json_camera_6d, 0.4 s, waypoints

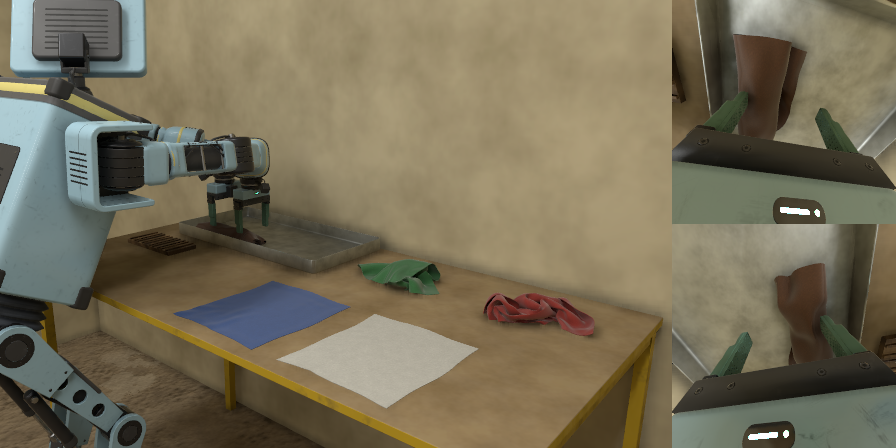R -259 5 1973, 0 97 25, -65 19 -74, 96. L -354 -17 2047, 0 97 25, 65 -19 74, 95. Base. Camera 1366, 1 -97 -26
{"right": {"position": [-0.259, 0.005, 1.973], "rotation": [0.761, 0.164, -0.628, -0.649, 0.193, -0.736], "gripper": 0.096}, "left": {"position": [-0.354, -0.017, 2.047], "rotation": [-0.762, -0.165, 0.626, 0.647, -0.193, 0.738], "gripper": 0.095}, "base": [0.000, 0.000, 0.000]}

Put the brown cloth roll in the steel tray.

{"right": {"position": [-0.257, 0.003, 1.975], "rotation": [0.760, 0.165, -0.628, -0.649, 0.196, -0.735], "gripper": 0.096}, "left": {"position": [-0.352, -0.019, 2.049], "rotation": [-0.762, -0.164, 0.627, 0.648, -0.190, 0.738], "gripper": 0.095}, "base": [0.000, 0.000, 0.000]}
